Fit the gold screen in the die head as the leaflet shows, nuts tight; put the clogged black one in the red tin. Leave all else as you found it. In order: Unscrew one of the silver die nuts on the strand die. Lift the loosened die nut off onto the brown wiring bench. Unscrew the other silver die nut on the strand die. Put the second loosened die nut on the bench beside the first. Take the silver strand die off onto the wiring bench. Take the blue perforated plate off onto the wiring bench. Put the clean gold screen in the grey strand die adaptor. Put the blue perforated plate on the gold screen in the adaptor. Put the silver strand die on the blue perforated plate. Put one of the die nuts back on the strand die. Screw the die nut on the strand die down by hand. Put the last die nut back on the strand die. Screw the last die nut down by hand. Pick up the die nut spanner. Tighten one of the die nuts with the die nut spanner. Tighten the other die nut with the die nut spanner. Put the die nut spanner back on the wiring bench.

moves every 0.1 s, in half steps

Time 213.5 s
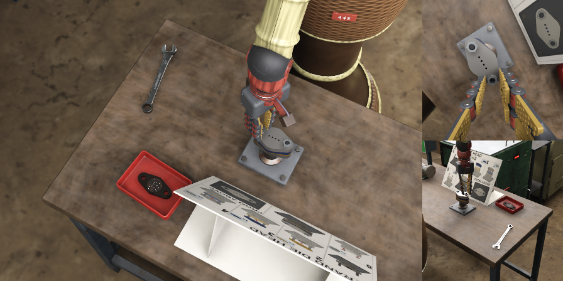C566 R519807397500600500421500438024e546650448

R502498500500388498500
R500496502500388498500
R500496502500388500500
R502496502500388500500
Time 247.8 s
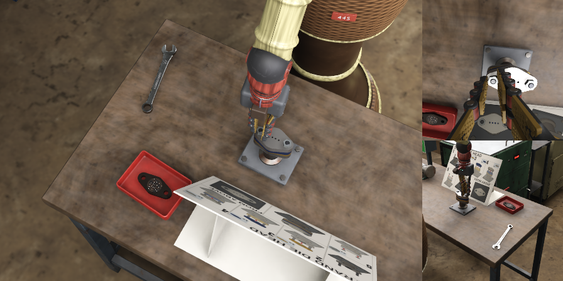C566 R519809398500600500590500456016e546651448

R502498500500612500500
R502498500500612500500
R502498500498612500500
R502496500498610500500
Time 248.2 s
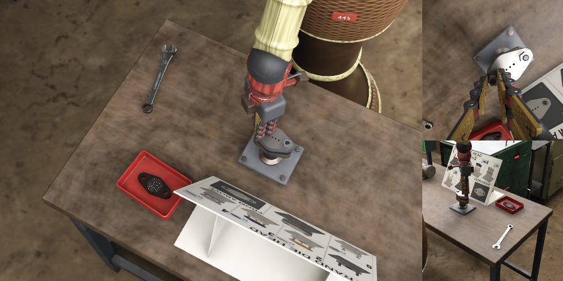C566 R519809398500600501541501409016e545651447

R502496500500610500500
R502496500500612500500
R500496500500612500500
R500496500500612502500
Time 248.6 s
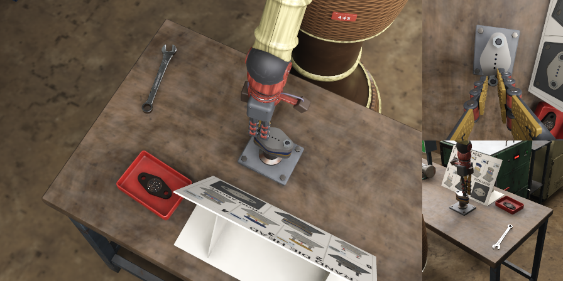C566 R520809397501600501456501410016e545651447

R500496502500610502500
R500498502498612502500
R500498502498612500500
R502498504500588500500
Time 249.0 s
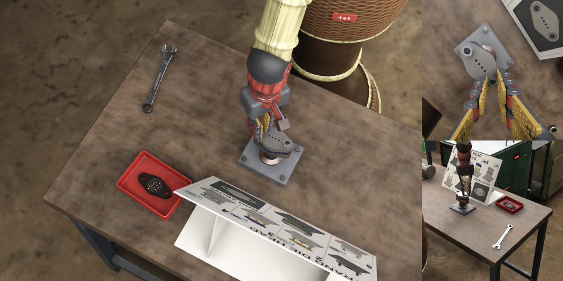C566 R520809397500600500406500466016e545651448

R502498504502548500500
hold
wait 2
R502498504500502500519
hold
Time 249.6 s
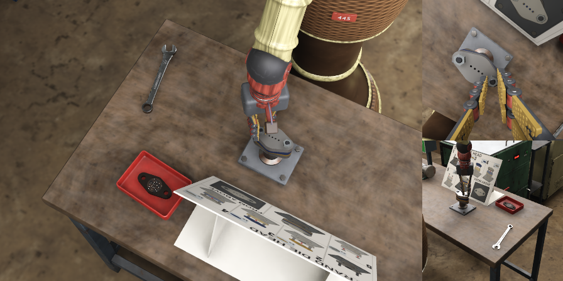C566 R519809397500600500401500486016e545651447

hold
hold
hold
hold
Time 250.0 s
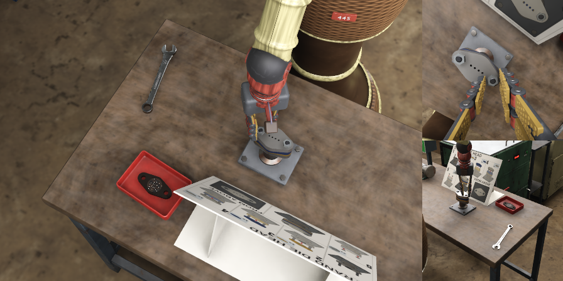C566 R520809397500600500401500487028e545651447

hold
hold
R500484502
R500460504
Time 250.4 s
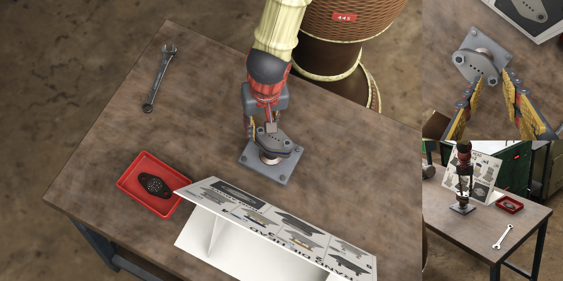C566 R519809397500600500401500487036e545651448

R485448513496504504500
R463452531491508509500
R439470551487512515500
R420480561480512518500
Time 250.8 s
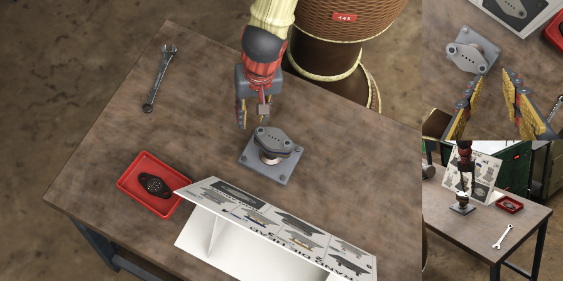C566 R513800402494600495401494492036e546643456

R409488566480514518500
R407492568480514516500
R407494568485512513500
R409496570491512507500
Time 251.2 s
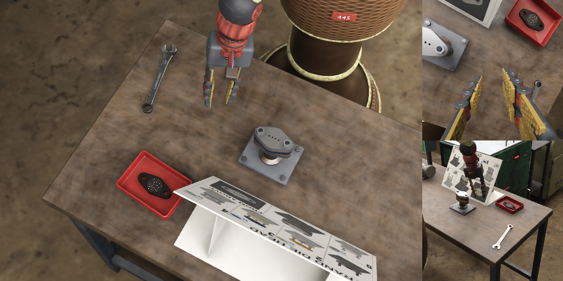C566 R494799416483597482401484502036e539641467

R407496570498512502500
R407498572503514494500
R409500574509514489500
R411502574516514483500
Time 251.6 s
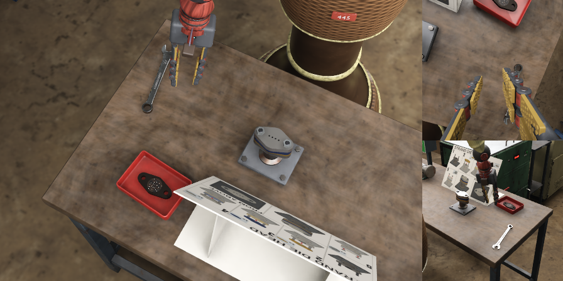C566 R477799427484597483402486510036e528642475

R415512570518512482500
R420526565520514482500
R435546554518514484500
R454564538513514489500
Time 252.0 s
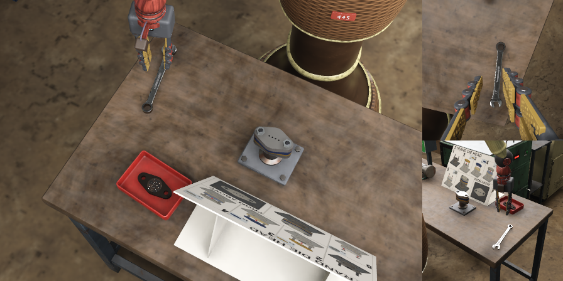C566 R458804442498600497402499520036e514651477

R478578524507514495500
R493582509504512500500
R502574504502510502500
R504560500500506502500
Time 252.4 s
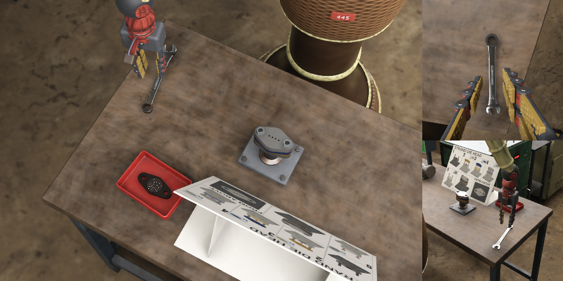C566 R455821445501600500404501528036e505664474

R502538500500504502500
R502518502
hold
hold
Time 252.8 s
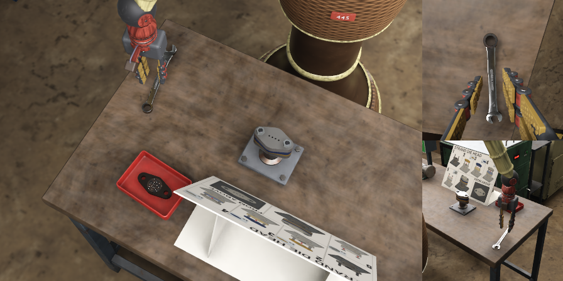C566 R454826445500600500404500529036e503668473

hold
hold
R502512498500500500496
R503526494
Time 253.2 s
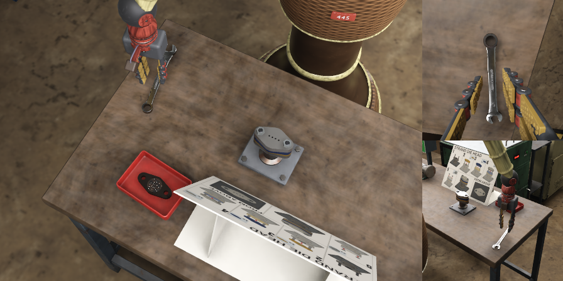C566 R454827445500600500404500529036e503669472

R504536496
R502534498
R502528500498498502500
R504520500
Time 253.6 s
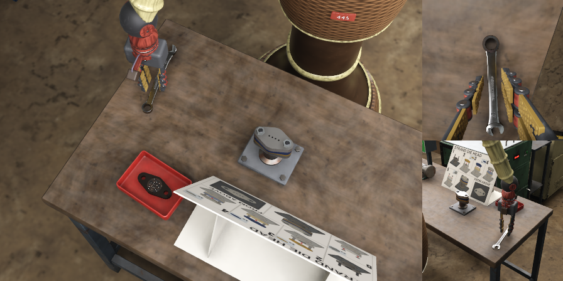C566 R455835444501600500404500529032e501675471

hold
hold
hold
hold
R502498502500500500468
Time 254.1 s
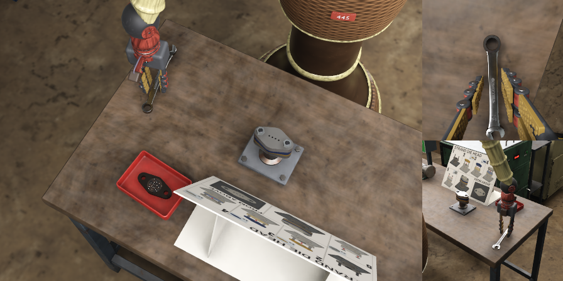C566 R455836444500600500404500529032e500676470

hold
hold
hold
hold
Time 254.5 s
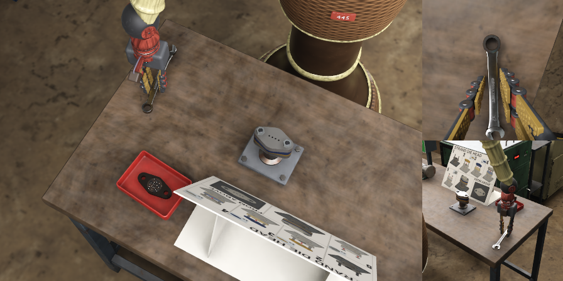C566 R455836444500600500404500529022e500676470

hold
hold
hold
R502492502
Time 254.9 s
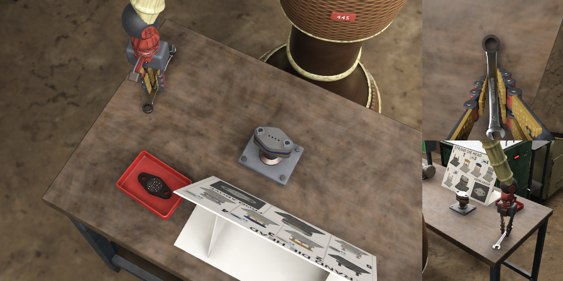C566 R455836444500600500404500529017e500676470

R502474502
R502450500
R502426500
R504416502500498500500
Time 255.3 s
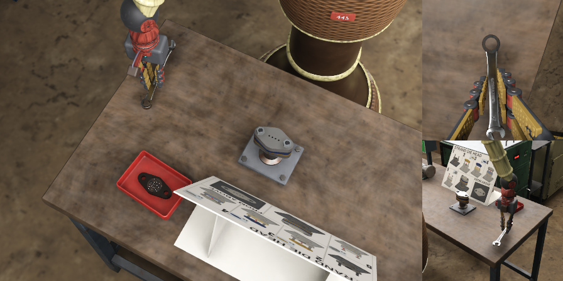C566 R455830444500600500404500529016e503670472

R512410503500492498500
R520412504502484498500
R534418505502476498500
R544430506502468500500
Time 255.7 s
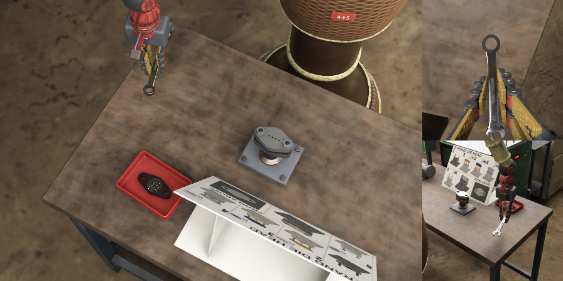C566 R458811444500600500402500519016e510656475

R551444509500462500500
R551458509500460498500
R551472509500460498500
R549480509500462498500
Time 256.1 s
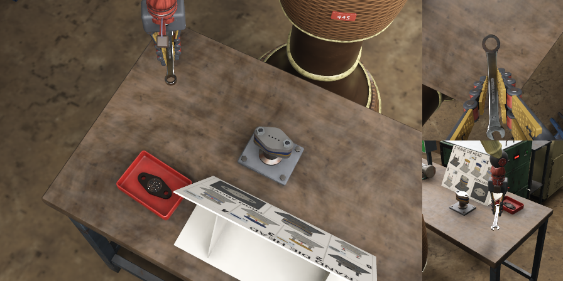C566 R467803446499600500400499495016e518647477

R551486509500462498500
R551486509500462498500
R549490509502462500500
R543494508500460500500
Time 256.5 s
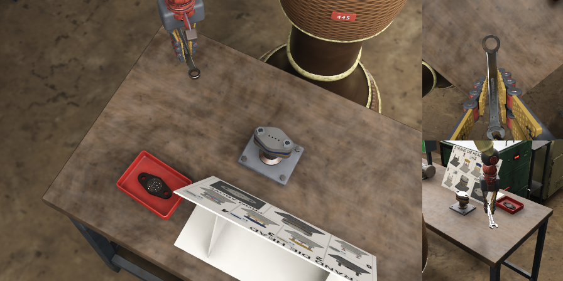C566 R478801447500600500406500465016e524643478

R528496505500436500500
R512496503500406498500
R502496502500388498500
R500496502500386500500
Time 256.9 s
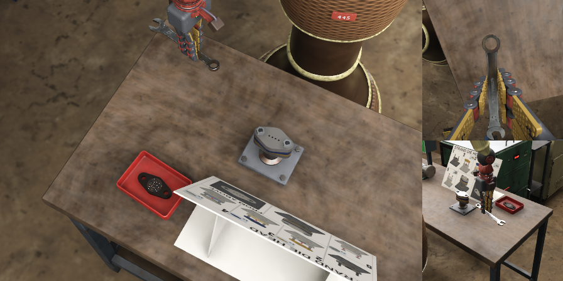C566 R481801448500600500441500419016e525642478

R502496502500386500500
R504494502500384500500
R504496502500384500500
R502496502500386502500
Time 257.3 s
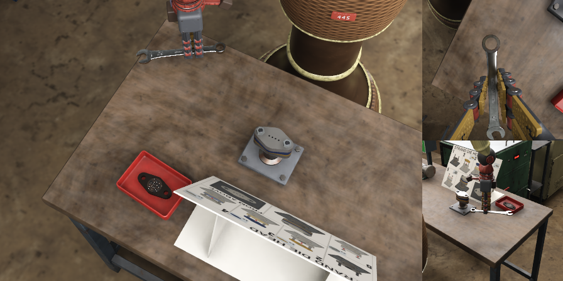C566 R481801448500600500518500402016e525642478

R502496502500386502500
R502496500500384500500
R502496500500384500500
R502496500500384500500
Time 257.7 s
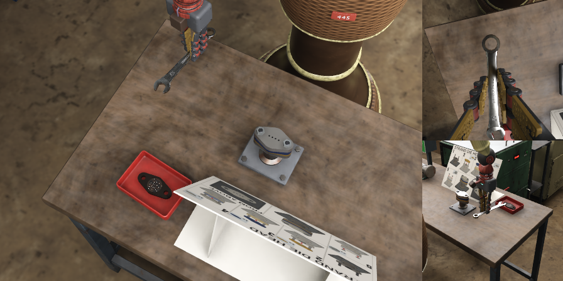C566 R481801448500600500584500445017e525642478

R502496502498384500500
R502496500498390500500
R505496486500420502500
R509494469500450502500
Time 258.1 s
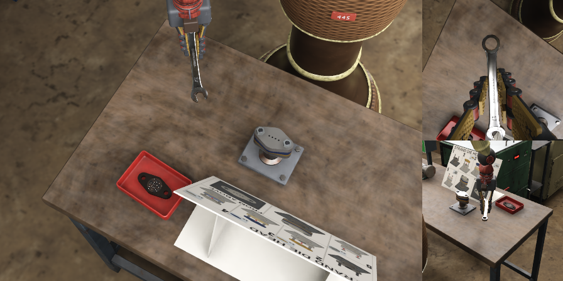C566 R481801447500600500600500510017e525642478

R512496453500466500500
R511496445498466500500
R511496443498464500500
R511494443498464500500
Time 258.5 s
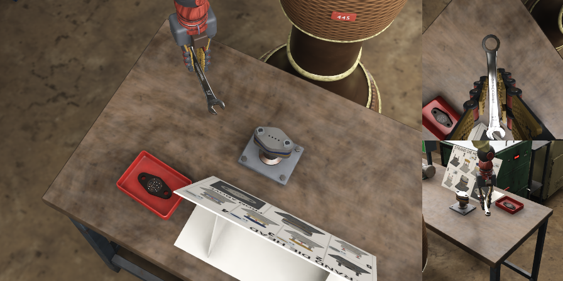C566 R483801436500600500592500538017e527644472

R513496445498464500500
R513496445498464500500
R513496445498464500500
R511498445498464500500
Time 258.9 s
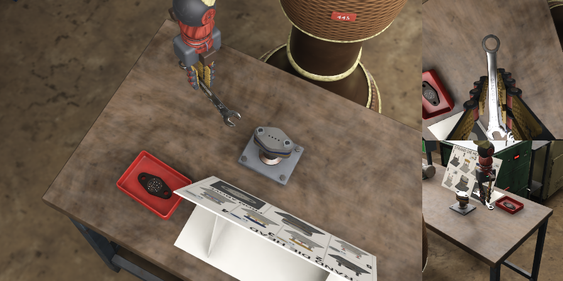C566 R486801424500600500579500561017e529645466

R510508455500464500500
R507516465498464500500
R508526479498468500500
R505528490498472500500
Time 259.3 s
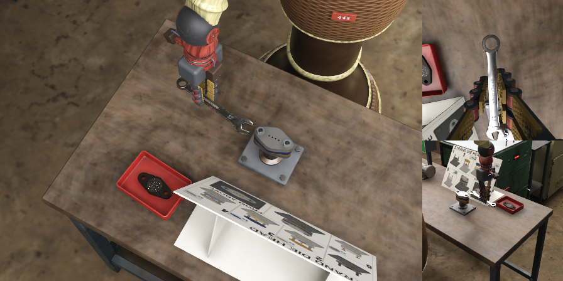C566 R487804417500600500564500577017e528650460

R504518498
R502504500498494500500
hold
hold
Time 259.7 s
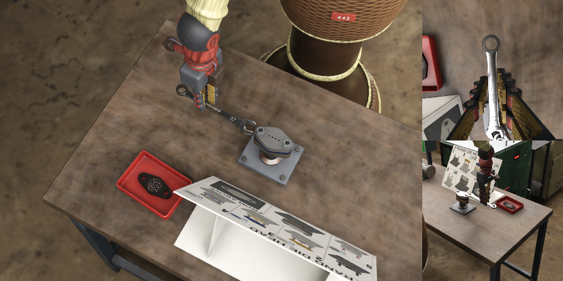C566 R487808416500600500556500583017e527652459

hold
R510500499500498500500
R520504496
R527504494500498500500
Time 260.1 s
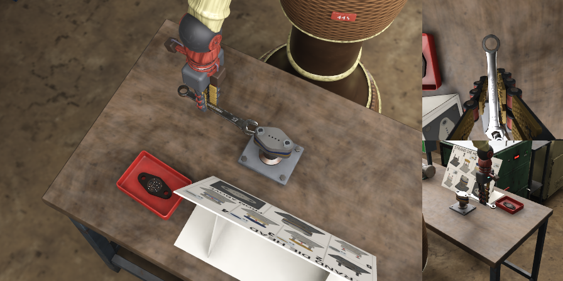C566 R488808416500600500555500583017e528652458

R525498494
R523496494
R520496496
R514496499
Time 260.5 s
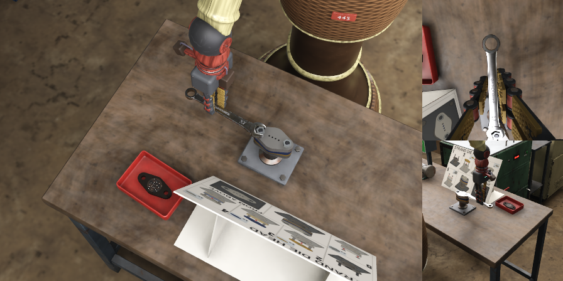C566 R493809414500600500555500583017e530652457

hold
hold
R513496511500508500500
R520494522500518500500
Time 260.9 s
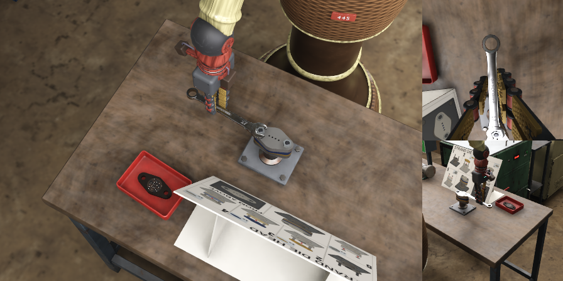C566 R494809414500600500557500582017e531651457

R529494529500530500500
R535496533500536498500
R539496534500538496500
R541496532500538496500
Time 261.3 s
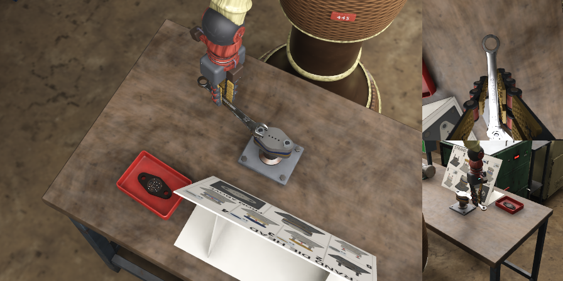C566 R499809420499600499575502566017e533648460

R544496528502538496500
R546496526502538496500
R548496523500538496500
R550498521500538496500
